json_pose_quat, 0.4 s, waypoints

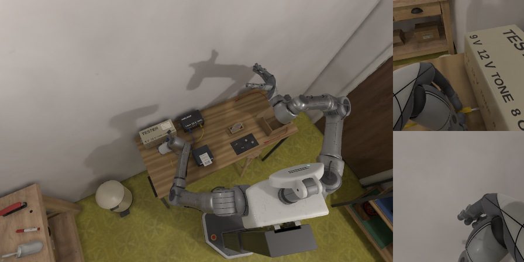R 595 22 735, 55 83 12, 83 -55 -5, 104, tips 9 -10 133, 25 112 135, 7 113 135, -11 113 131. L 589 510 36, 49 -4 -87, 37 -90 25, 0, tips 18 -39 122, 20 -60 123, 7 -49 67, -11 -46 60. Base. Camera -22 416 1521, 42 -10 -90, -16 -99 4
{"right": {"position": [0.595, 0.022, 0.735], "rotation": [0.369, -0.593, -0.298, -0.651], "gripper": 0.104, "thumb": [0.009, -0.010, 0.133], "index": [0.025, 0.112, 0.135], "middle": [0.007, 0.113, 0.135], "ring": [-0.011, 0.113, 0.131]}, "left": {"position": [0.589, 0.510, 0.036], "rotation": [0.074, 0.943, 0.215, 0.244], "gripper": 0.000, "thumb": [0.018, -0.039, 0.122], "index": [0.020, -0.060, 0.123], "middle": [0.007, -0.049, 0.067], "ring": [-0.011, -0.046, 0.060]}, "base": [0.000, 0.000, 0.000]}

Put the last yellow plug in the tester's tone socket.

{"right": {"position": [0.595, 0.021, 0.735], "rotation": [0.369, -0.592, -0.298, -0.651]}, "left": {"position": [0.599, 0.513, 0.036], "rotation": [0.071, 0.943, 0.229, 0.229], "thumb": [0.019, -0.049, 0.118], "index": [0.021, -0.051, 0.118]}}
